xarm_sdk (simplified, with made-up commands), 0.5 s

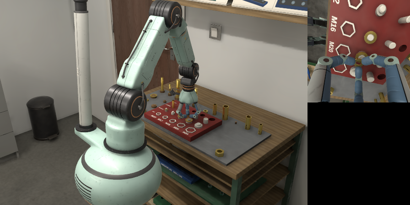R 429 100 894, 0 0 -100, 98 -20 0, 18, tips 0 -17 132, 15 8 132, -14 8 132. Base. Camera -627 -891 1681, 58 69 -44, 76 -65 -3
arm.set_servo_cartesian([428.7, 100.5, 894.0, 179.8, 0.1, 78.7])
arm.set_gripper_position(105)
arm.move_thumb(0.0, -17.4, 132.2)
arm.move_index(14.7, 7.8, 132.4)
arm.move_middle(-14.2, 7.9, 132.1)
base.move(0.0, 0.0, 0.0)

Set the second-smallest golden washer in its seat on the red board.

arm.set_servo_cartesian([436.4, 202.2, 893.1, 179.6, -0.1, 89.7])
arm.set_gripper_position(16)
arm.move_thumb(0.0, -14.5, 130.3)
arm.move_index(10.0, 6.0, 129.7)
arm.move_middle(-10.0, 6.0, 129.6)
